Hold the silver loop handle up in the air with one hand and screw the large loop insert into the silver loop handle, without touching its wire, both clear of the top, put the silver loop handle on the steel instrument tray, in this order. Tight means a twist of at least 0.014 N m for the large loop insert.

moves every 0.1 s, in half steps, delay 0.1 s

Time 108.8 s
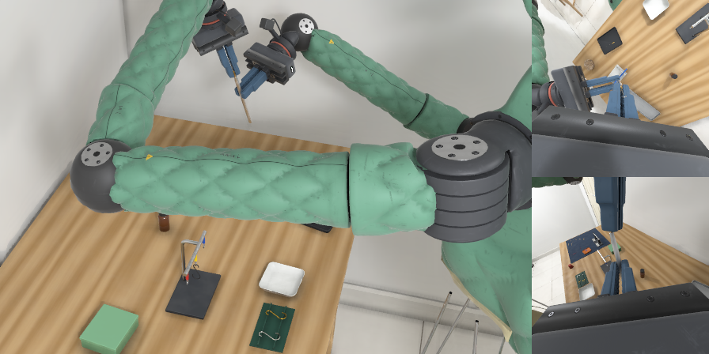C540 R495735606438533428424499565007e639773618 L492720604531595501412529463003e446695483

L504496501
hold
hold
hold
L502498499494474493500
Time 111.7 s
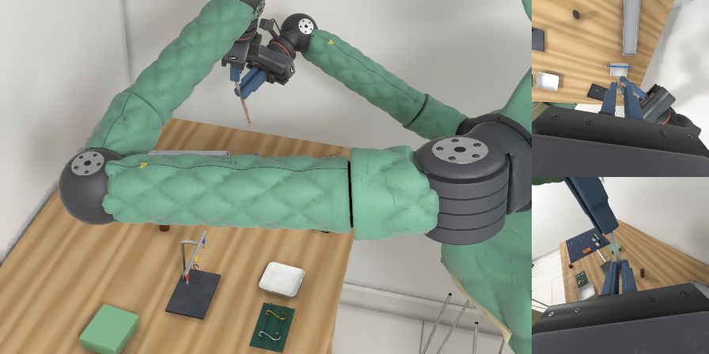C540 R495735606438533428424499565007e638773618 L493721603494596529510472596014e444692473

L502496501485434483496
L504496499492464492500
L504496499498488499496
L504496499500500500497
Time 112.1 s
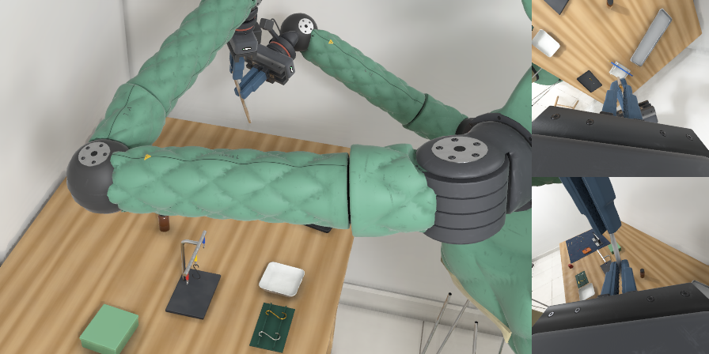C540 R494735606438533428424499565007e638773618 L493720603495598518469482593010e446693481

L504496499500500500497
L504496499500500500497
L504498501
hold
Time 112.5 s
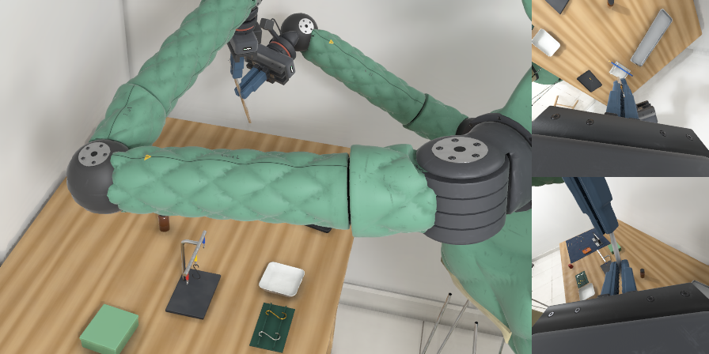C540 R495735606438533428424499565007e638773618 L493720603495598518469482593003e446693481

L504498499502508501500
L504496499506532509500e497498490
L503496497512558515500
L503496497518582522500
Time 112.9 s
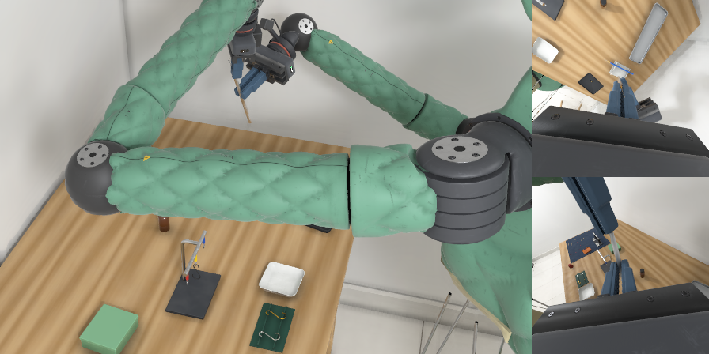C540 R494735606438533428424499565007e638773618 L493720603494597522484478596003e445693479

L503498495522600527500e493504450
L503498495522604529500
L501498498522602527500
L501500498520600528500e495498452
